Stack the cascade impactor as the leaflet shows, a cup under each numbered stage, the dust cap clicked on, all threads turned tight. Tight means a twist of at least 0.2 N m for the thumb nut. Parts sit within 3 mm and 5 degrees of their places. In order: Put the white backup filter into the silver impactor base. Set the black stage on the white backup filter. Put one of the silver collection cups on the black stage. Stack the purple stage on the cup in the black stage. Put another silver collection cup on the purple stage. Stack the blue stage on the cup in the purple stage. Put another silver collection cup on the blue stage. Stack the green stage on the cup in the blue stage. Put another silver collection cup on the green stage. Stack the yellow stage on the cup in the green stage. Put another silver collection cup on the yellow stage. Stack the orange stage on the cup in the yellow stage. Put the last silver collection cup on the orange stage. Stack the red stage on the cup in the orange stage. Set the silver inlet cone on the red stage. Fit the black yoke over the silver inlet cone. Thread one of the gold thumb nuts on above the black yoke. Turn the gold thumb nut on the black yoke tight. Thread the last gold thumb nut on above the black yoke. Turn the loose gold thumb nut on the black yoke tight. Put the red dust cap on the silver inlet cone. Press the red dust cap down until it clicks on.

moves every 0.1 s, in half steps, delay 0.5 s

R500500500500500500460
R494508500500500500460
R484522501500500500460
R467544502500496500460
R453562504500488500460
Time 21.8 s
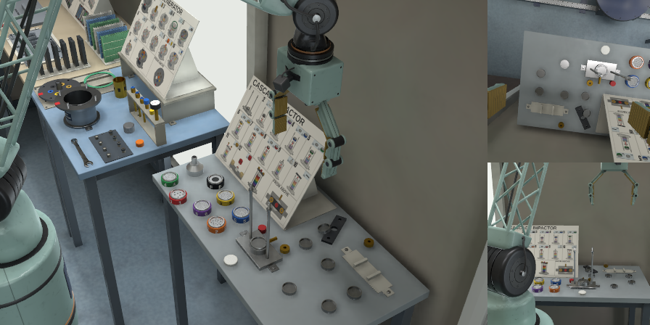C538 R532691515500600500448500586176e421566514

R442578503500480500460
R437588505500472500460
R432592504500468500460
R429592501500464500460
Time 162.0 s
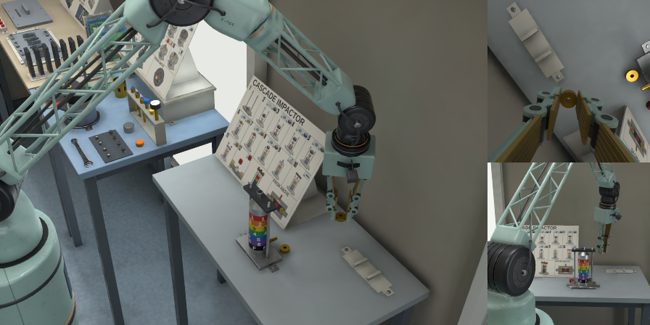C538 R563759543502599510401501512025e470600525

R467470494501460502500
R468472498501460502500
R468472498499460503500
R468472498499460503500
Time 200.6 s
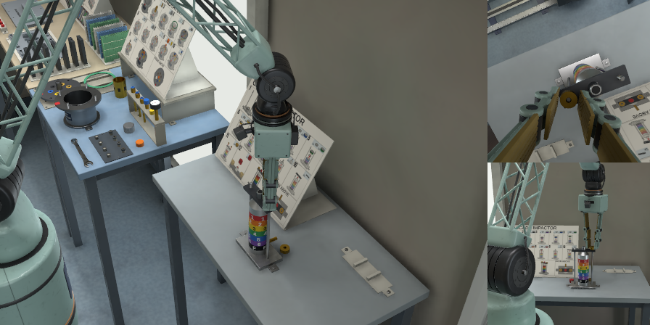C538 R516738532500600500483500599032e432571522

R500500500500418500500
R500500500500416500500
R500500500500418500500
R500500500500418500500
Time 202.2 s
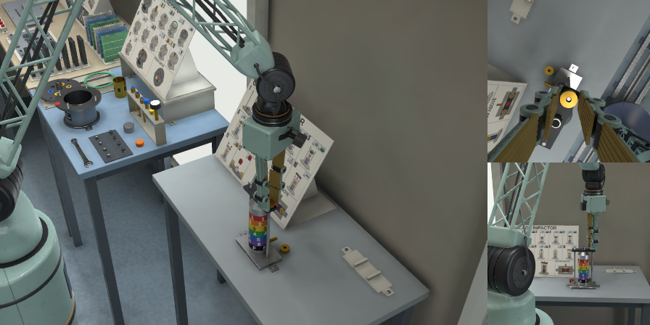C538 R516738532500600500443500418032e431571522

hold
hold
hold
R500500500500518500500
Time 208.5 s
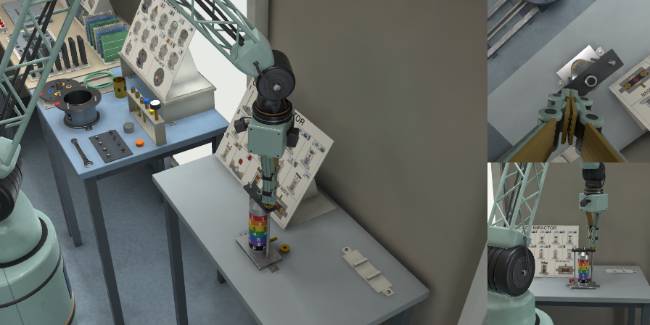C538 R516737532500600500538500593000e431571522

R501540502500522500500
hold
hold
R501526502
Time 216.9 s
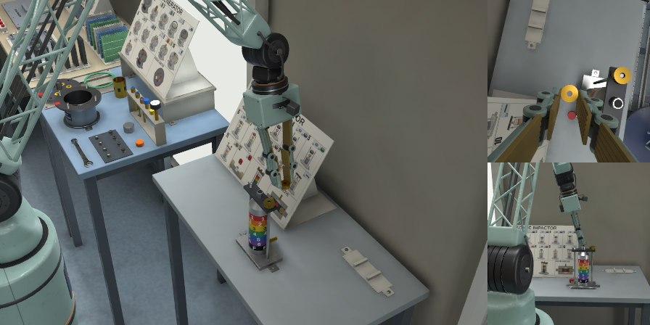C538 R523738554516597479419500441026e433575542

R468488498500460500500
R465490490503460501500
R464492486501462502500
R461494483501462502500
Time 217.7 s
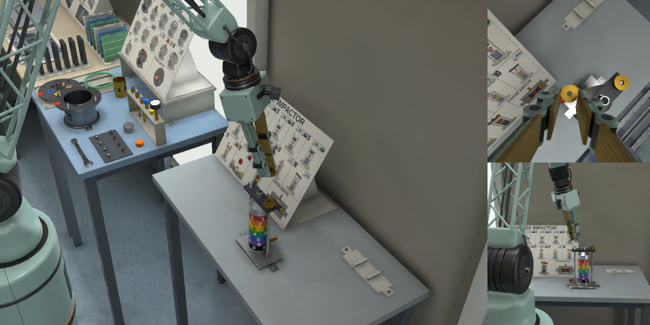C538 R511732556525596492469500405026e414564535

R479512488499486503500
R490508495499492503500
hold
hold
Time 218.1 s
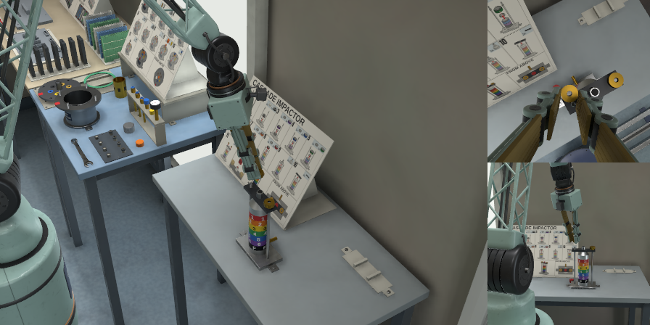C538 R504731553526596499493501400026e408562531

hold
R500508500
R500516500
R501516502
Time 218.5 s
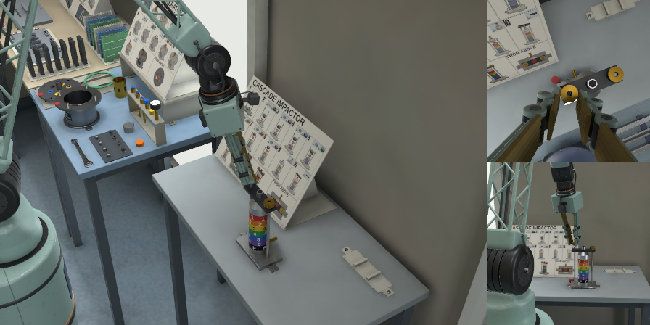C538 R501733551526597501503500400026e407561529

R498512501499500498500
R498510501
R500510500
hold
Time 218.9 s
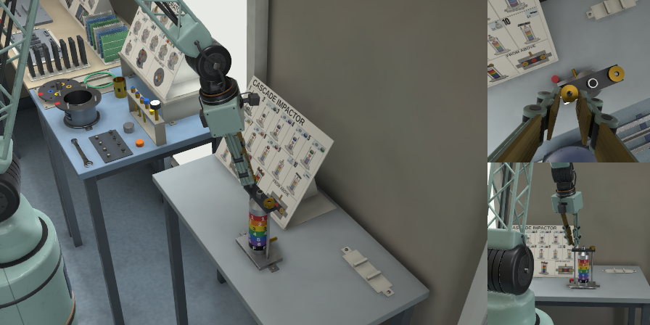C538 R501735551525597501503500400026e408561529

hold
R501502502501516502490
R501502504501534502500
R502502506500544500500
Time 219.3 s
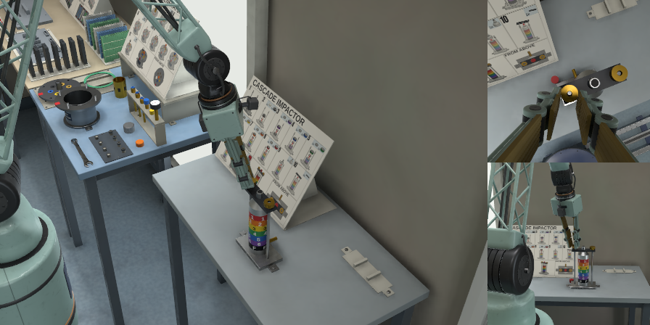C538 R501737551526596501503500400026e409562530

R502504506504546499500
R502502506504548501500
R502502506504552501500
R504504505504560499500
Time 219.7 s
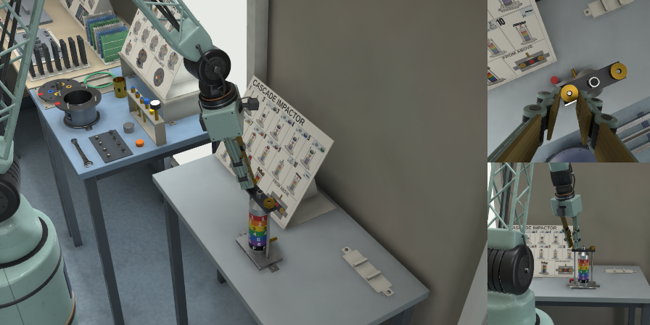C538 R501737551526597496491499400026e410562532

R504504505503568497500
R506504506504578499500
R508504506503584497500
R509504503503586497500
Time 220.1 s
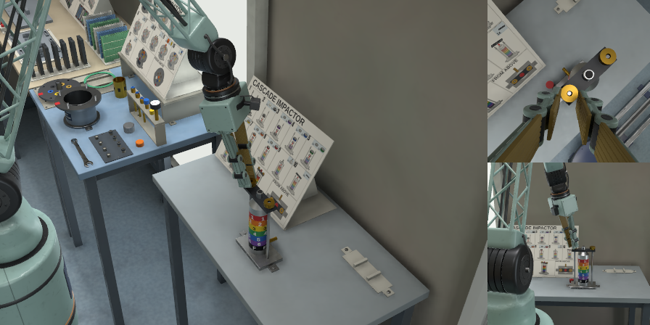C538 R501737552523597488461498408025e412563535

R509504501503588495500
R509504501502588493500
R508504500500588494500
R510504497500588494500
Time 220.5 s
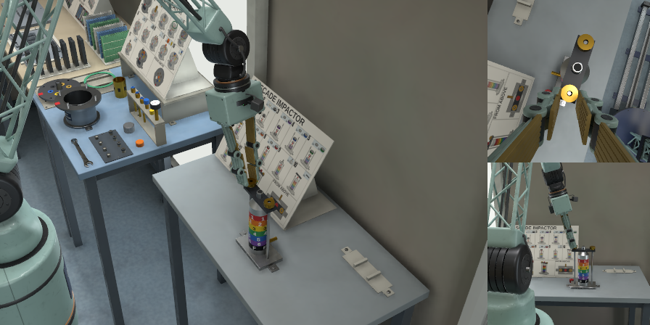C538 R502737554514597478420498440025e417567540

R509504495501586496500
R505504496498570494500
R503504497498550494510
R501502497499528496506
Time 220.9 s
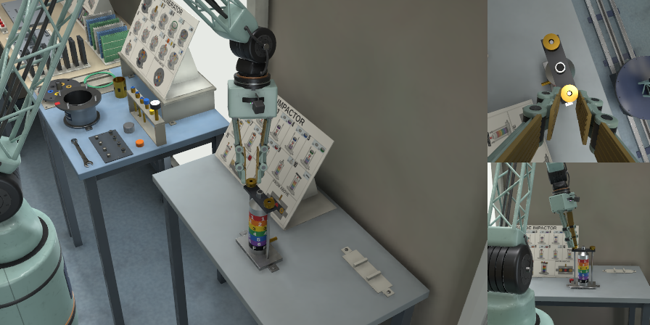C538 R505737554496596474400498508025e429573544

hold
R498500501
hold
hold
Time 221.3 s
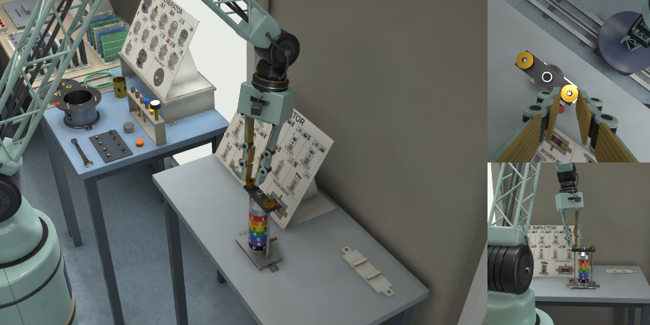C538 R506737554485597479416499554025e436576543

hold
hold
hold
R499500498503494497500
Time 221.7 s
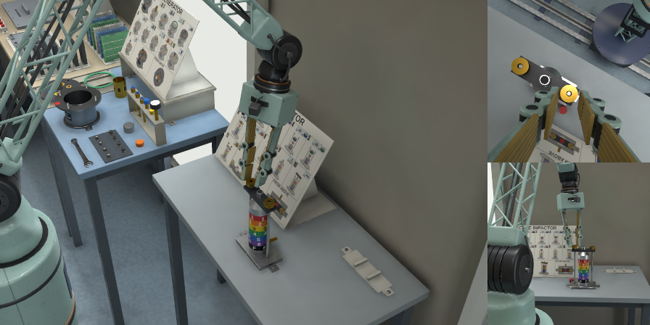C538 R506737554484597480420499560032e437577542

R497500497509486495500
R494498494516480491500
R495498491520478490500
R493498492520476490500
R495498491520476490500
R496500493518480490500
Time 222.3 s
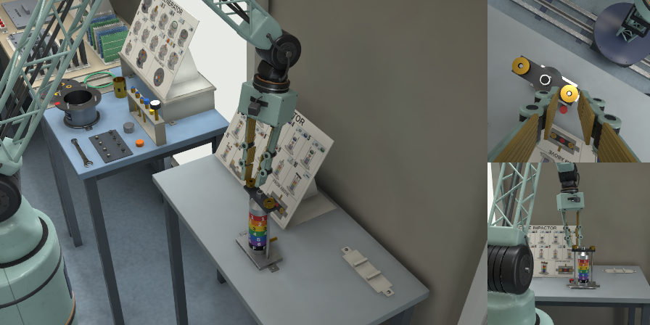C538 R506737554485597480419500559032e436576542

R496498493515482493500
R497500499507474496500
R498500501502462499500
R501500502500442500500
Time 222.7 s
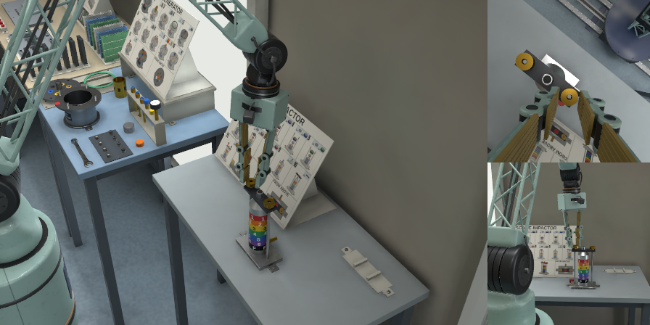C538 R505737552495600492410499543032e427570534

R502500499500426500500
R500500500500418500500
R500500500500418500500
R500500500500418500500
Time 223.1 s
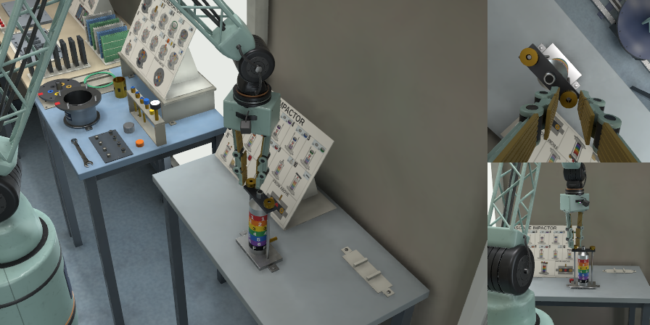C538 R504737551500600500405500530032e424568531

R500500500500418500500
R500500500500416500500
R500500500500416500500
R500500500500418500500
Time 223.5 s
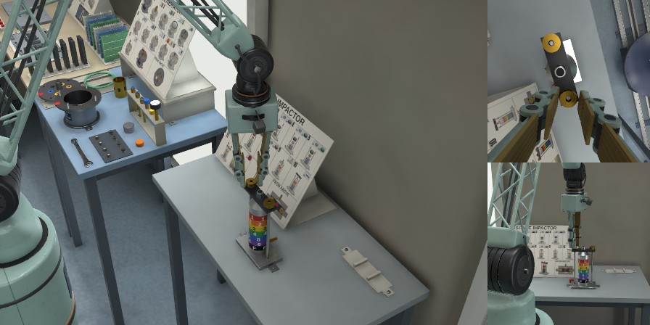C538 R504737551501600500402501480032e424568531

R500500500500418500500
R500500500500422500500
R499500498500438500500
R500500500500458500483
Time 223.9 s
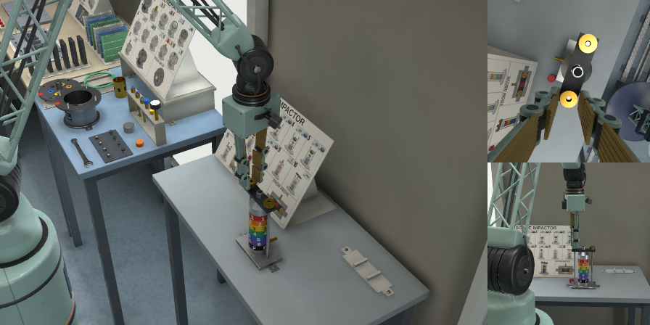C538 R504737551500600500437500423032e424568531

R500500500500480500500
R500500500500494500500
hold
hold
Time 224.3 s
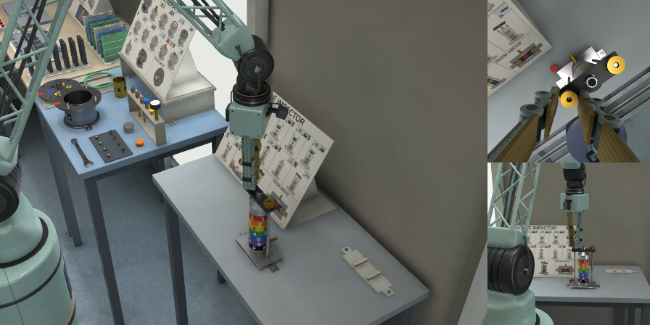C538 R504737551500600500484500401032e424568531

hold
hold
hold
R500500500500516500500
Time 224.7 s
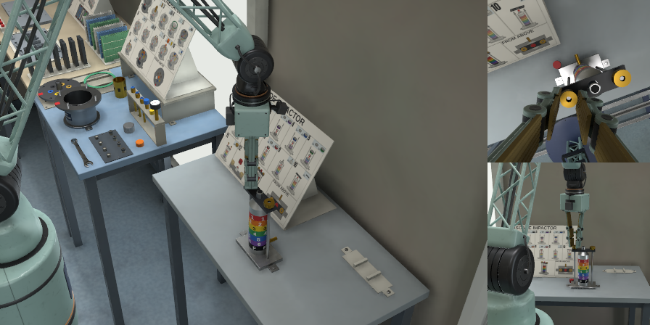C538 R504737551500600500504500400025e424568531

R500500500500536500500
R500500500500558500500
R500500500500574500500
R500500500500582500500
R500500500500582500500
R500500500500582500500
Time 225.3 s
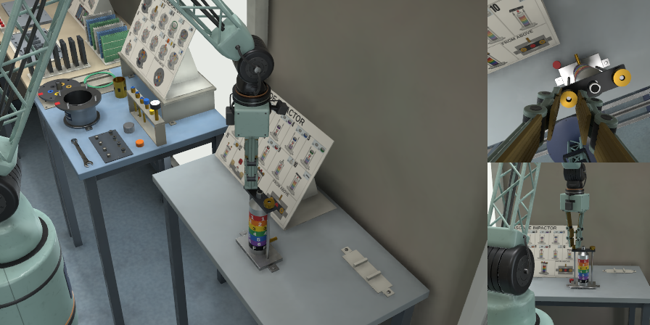C538 R504737551500600500495500400025e424568531

R500500500500584500500
R500500500500584500500
R500500500500582500500
R500500500500582500500
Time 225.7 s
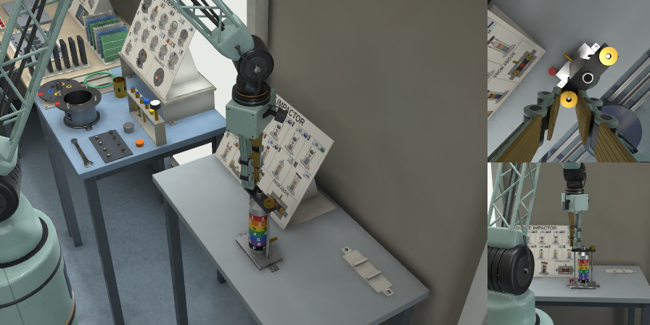C538 R504737551500600500451500413025e424568531

R500500500500584500500
R500500500500584500500
R499500498500582500500
R497500499500582500500
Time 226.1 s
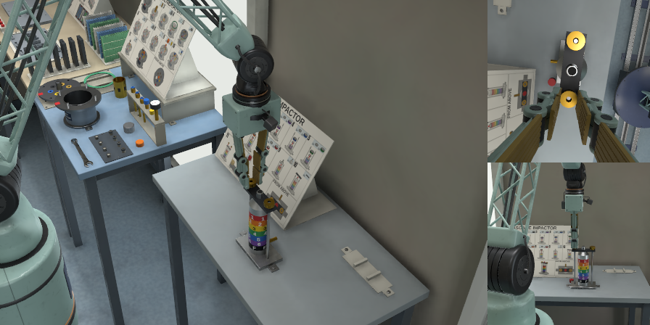C538 R504737551500600500410500457025e424568531

R497500499500584500500
R498500501500584500500
R497500499500582500500
R498500501500582500500
